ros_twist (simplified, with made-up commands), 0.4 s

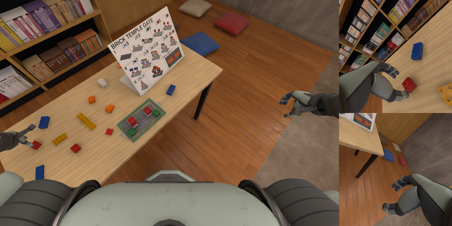R 391 -442 939, -2 0 -100, 98 -17 -2, 44, tips 13 11 104, 20 67 105, 5 68 105, -8 34 55. L 311 637 784, -1 -1 -100, -47 -88 1, 44, tips 12 -11 105, 20 -67 105, 5 -68 105, -8 -34 55. Base. Head 0 62. Camera 116 0 1423, 47 0 -88, 0 -100 0

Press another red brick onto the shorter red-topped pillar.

right_twist: {linear: {x: 0.000, y: 0.000, z: 0.000}, angular: {x: 0.00, y: 0.00, z: 0.00}}
right_gripper: {position: 0.044}
right_thumb: {thumb_x: 0.000, thumb_y: 0.000, thumb_z: 0.000}
right_index: {index_x: 0.000, index_y: 0.000, index_z: 0.000}
right_middle: {middle_x: 0.000, middle_y: 0.000, middle_z: 0.000}
right_ring: {ring_x: 0.000, ring_y: 0.000, ring_z: 0.000}
left_twist: {linear: {x: 0.006, y: -0.002, z: -0.014}, angular: {x: 0.02, y: 0.00, z: 0.06}}
left_gripper: {position: 0.044}
left_thumb: {thumb_x: 0.000, thumb_y: 0.000, thumb_z: 0.000}
left_index: {index_x: 0.000, index_y: 0.000, index_z: 0.000}
left_middle: {middle_x: 0.000, middle_y: 0.000, middle_z: 0.000}
left_ring: {ring_x: 0.000, ring_y: 0.000, ring_z: 0.000}
cmd_vel: {linear: {x: 0.001, y: -0.001}, angular: {z: -0.001}}
head: {pan: 0.00, tilt: 0.00}
